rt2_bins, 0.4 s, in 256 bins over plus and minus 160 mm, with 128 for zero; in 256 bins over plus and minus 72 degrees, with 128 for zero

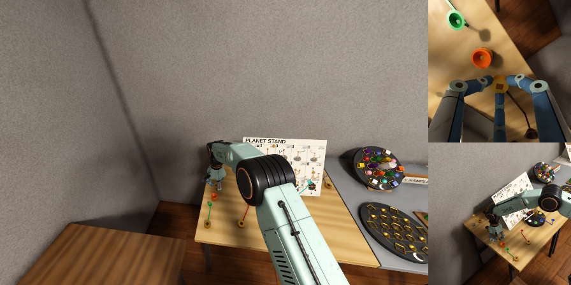R 576 274 43, 0 -1 -100, 93 37 0, 27, tips 0 -22 146, 19 11 146, -18 10 146. Base. Camera 58 221 733, 79 10 -61, 12 -99 0

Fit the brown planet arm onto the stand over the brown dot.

0 108 102 209 127 127 74 233 128 128 128 128 128 128 128 128 128 128 128 128
